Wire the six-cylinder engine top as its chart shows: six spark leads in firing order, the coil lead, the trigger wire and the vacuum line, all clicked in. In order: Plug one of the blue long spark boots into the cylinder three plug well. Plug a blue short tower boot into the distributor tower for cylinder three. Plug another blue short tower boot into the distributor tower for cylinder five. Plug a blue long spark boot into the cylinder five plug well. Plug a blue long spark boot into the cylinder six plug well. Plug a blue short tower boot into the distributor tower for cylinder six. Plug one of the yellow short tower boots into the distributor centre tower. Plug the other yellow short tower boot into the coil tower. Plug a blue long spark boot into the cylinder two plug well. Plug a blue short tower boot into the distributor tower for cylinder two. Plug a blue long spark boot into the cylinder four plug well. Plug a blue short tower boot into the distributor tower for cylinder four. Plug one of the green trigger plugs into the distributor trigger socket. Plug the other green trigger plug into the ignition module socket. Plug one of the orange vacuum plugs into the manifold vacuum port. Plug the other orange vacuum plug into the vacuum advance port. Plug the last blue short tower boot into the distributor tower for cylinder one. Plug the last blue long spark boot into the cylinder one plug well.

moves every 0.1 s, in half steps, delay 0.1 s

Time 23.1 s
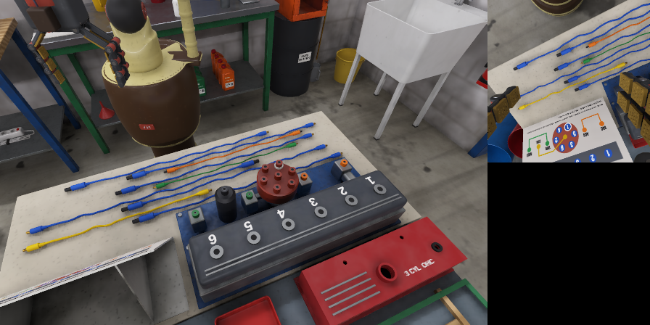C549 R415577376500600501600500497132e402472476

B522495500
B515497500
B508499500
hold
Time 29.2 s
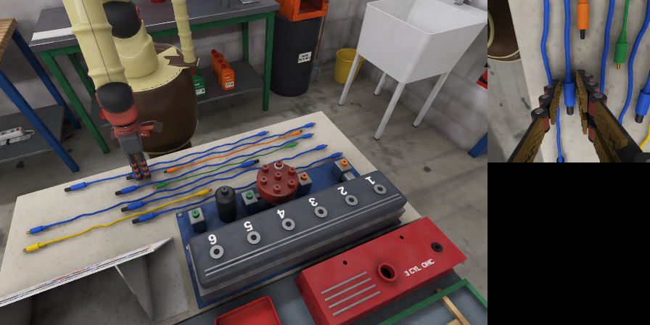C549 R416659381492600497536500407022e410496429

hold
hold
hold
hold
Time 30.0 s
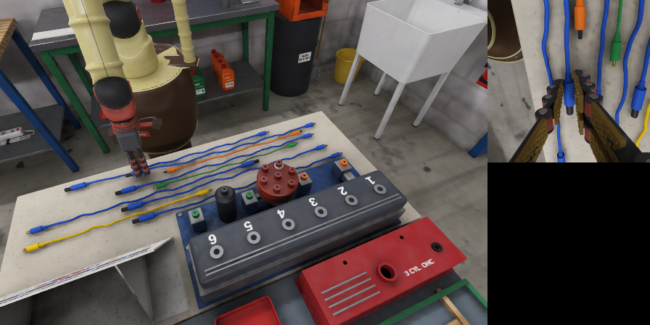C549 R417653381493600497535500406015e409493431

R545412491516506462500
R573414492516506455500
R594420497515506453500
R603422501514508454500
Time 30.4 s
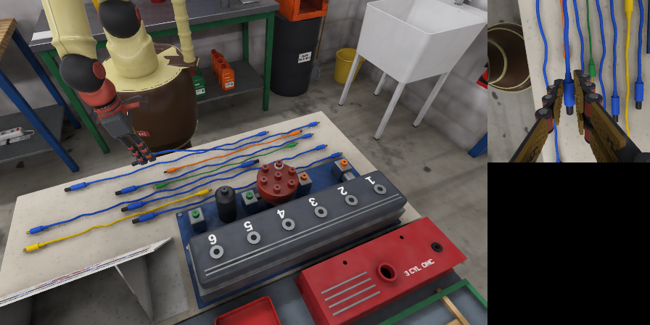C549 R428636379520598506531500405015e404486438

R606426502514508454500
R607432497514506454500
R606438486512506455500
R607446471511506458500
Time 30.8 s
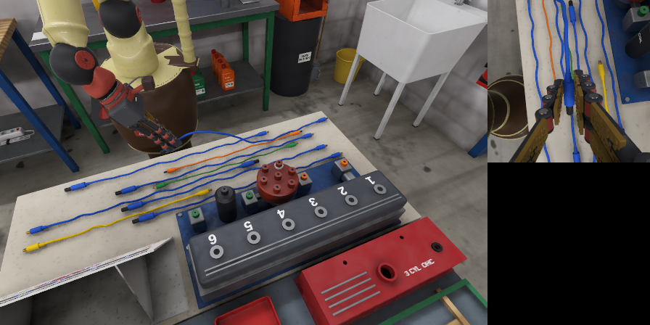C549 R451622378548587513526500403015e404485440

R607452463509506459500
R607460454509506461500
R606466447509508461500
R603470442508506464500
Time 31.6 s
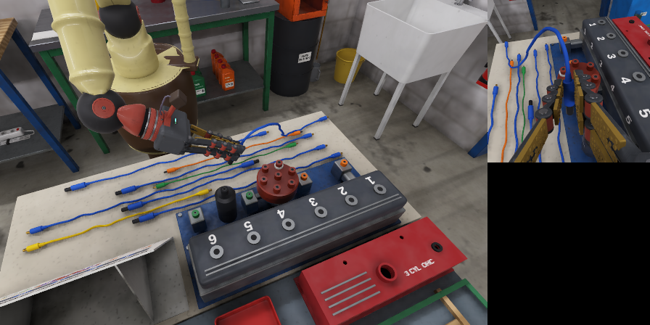C549 R492610357583554516519500402015e414499419

R592484427504506470500
R592486425504506470500
R592488427503506471500
R592490430503508471500
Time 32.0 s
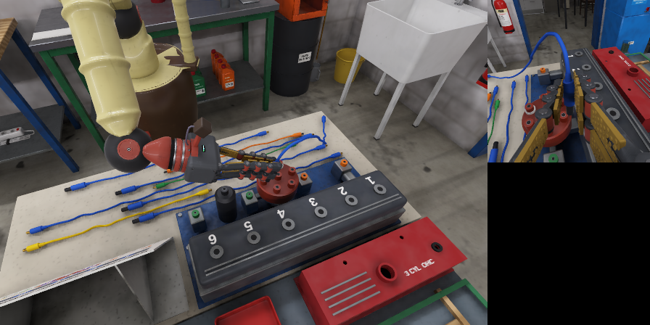C549 R515607338593534515516501401015e423513406

R588498436503508471500
R582512449504508473500
R569528467503506476500
R548540488501506481500
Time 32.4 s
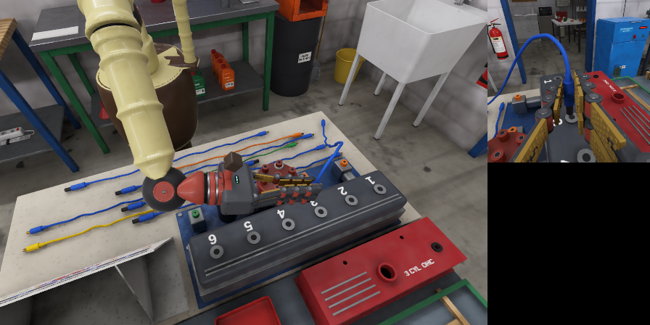C549 R533609325598516512512501401015e432530396

R528536501500504487500
R510518506501504493500
hold
hold
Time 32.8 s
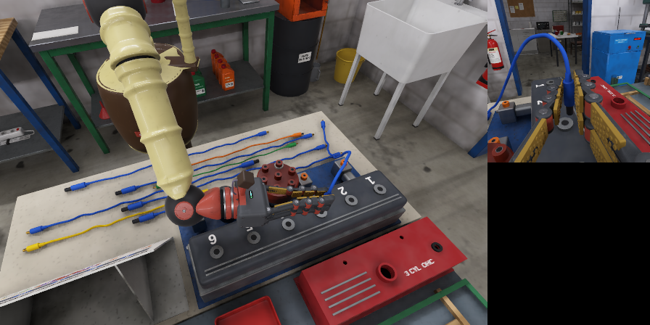C549 R539615324599508510510500400015e437541392

hold
hold
R501500502
R499498503
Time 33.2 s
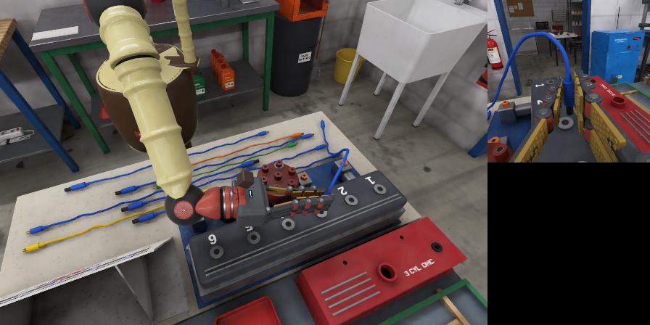C549 R539615324599509510510500400015e437541392

hold
hold
hold
hold
R499502507
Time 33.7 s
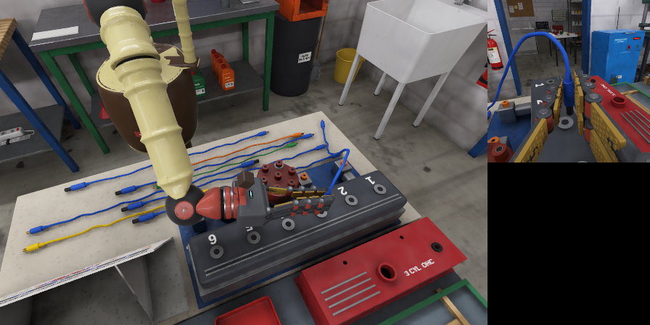C549 R539616324599509510510500400015e437541392

R501508511
R503512514
R502512512
R500512509
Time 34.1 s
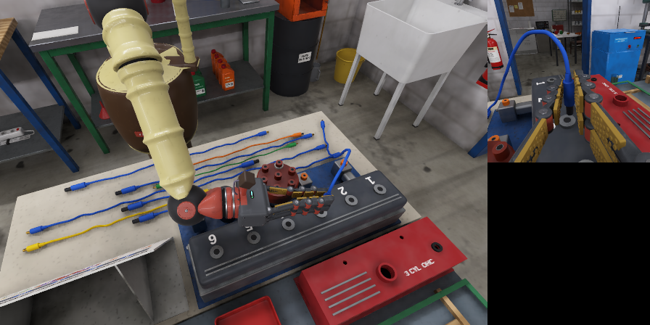C549 R540617325599509510510500400015e437542392

R498510505
R497506504
R497504504
R497504504
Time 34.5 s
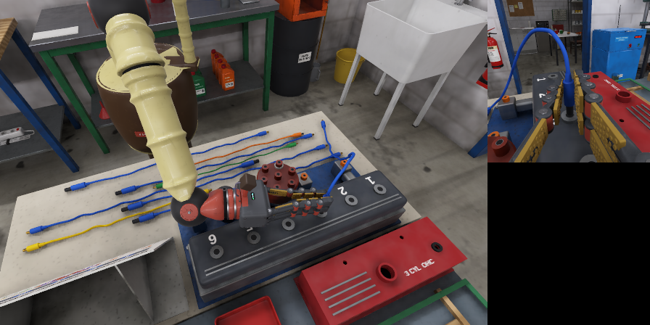C549 R540621327599509510510500400015e438544392

R497504504
R499502503
hold
R496496502
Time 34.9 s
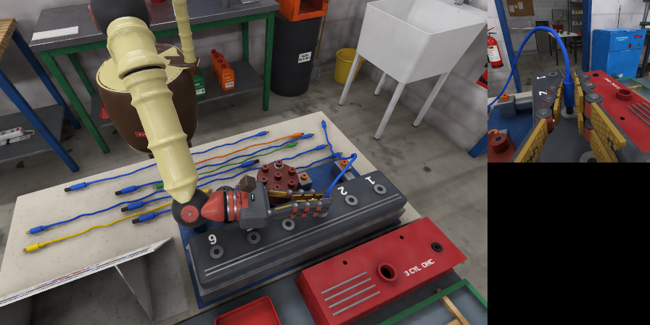C549 R540622327599508510510500400015e438545392

hold
hold
hold
R497492504
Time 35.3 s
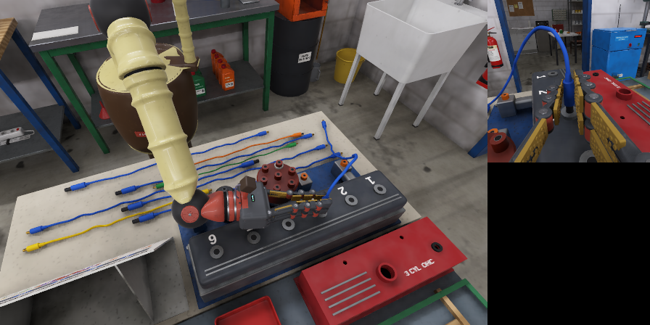C549 R540623327599509510510500400015e438545392

R496492505
hold
hold
R496502502
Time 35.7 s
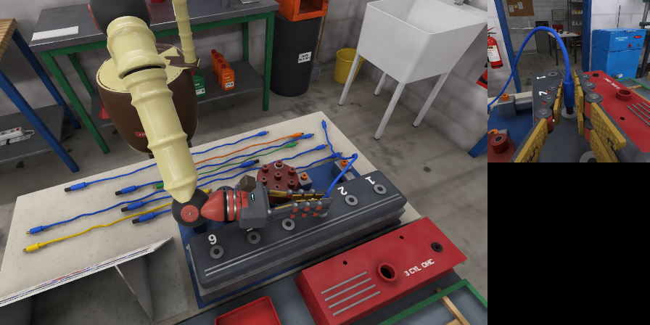C549 R540622327599508509509500400015e438545392

R496510502
R496516502
R495518503
R497520504
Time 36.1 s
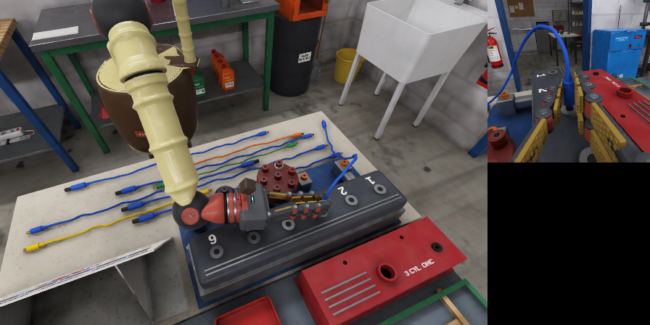C549 R540625327599508510510500400015e438547391

R497518504
R497516504
hold
R497502504
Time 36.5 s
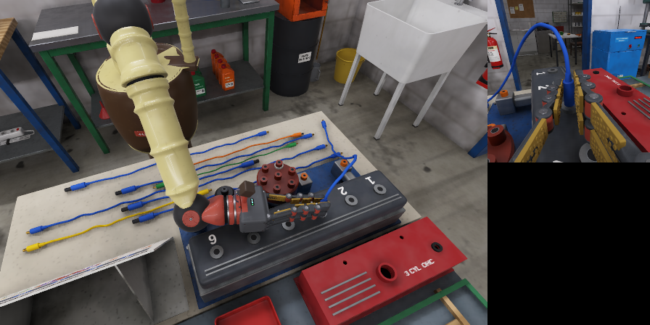C549 R540626327599507510510500400015e439549391

R497490504
R496488505
hold
hold
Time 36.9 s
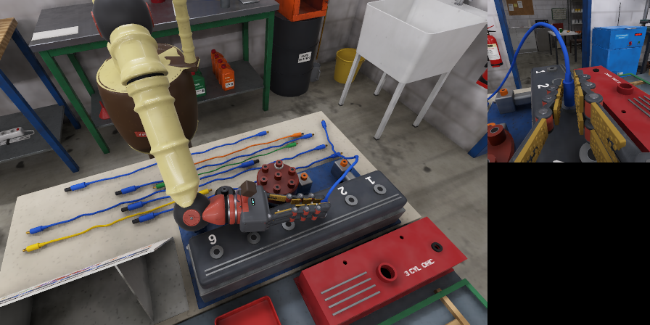C549 R540626327599509509509500400015e438547391

R496492505
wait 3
R496492505500500500515
hold
hold
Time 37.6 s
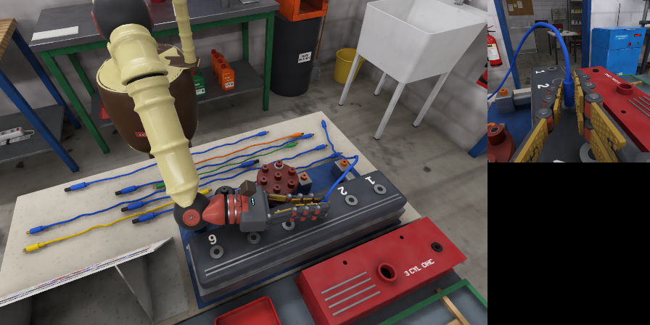C549 R540626327599509509509500400015e438547391

hold
hold
R500498500
R491494500500498500500
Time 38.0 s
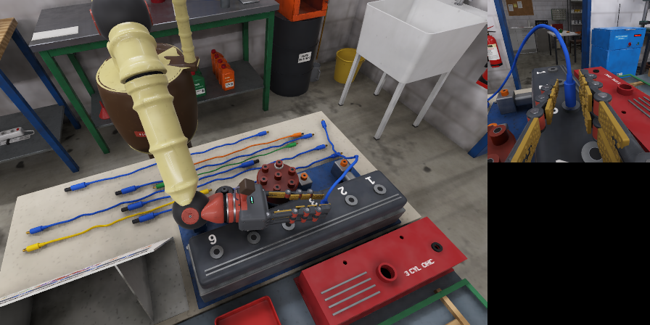C549 R540626327599509509509500400030e438547391

R465486498501496502500
R444468496499492507500
R439440501495480521500
R454426520491466534500
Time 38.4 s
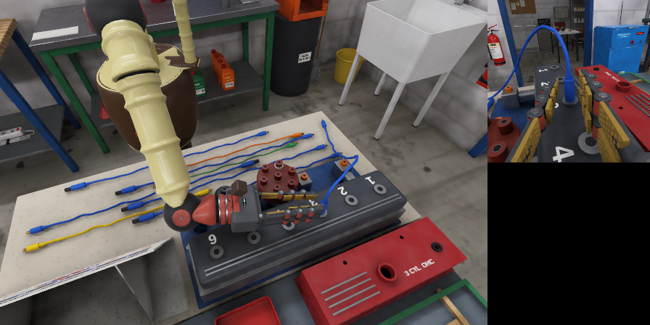C549 R534624326599511512512500401030e435544391

R475438550486454542500
R493464579484448543500
R504480596482444542500
R506488604476444540500
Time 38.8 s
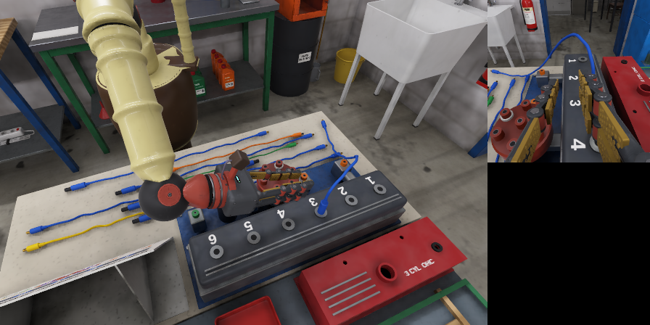C549 R528612335585537537540499409030e434531394

R506490608472442536500
R506488613470442532500
R508490612468442529500
R510490611466442525500
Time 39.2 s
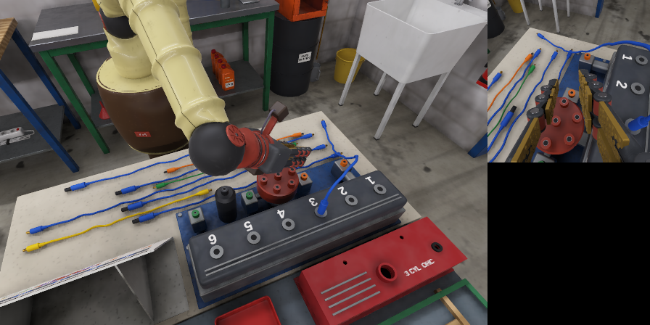C549 R529611357552565555573499432030e444523403

R512492610464440522500
R512494607464438517500
R514496602465438512500
R515496594467436506500
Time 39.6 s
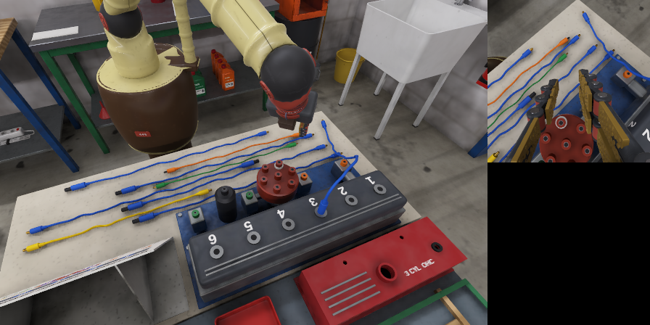C549 R532610379517584551595499469030e454513418

R515498587470436503500
R517500582472434499500
R519500574475434495500
R521502568478434494500
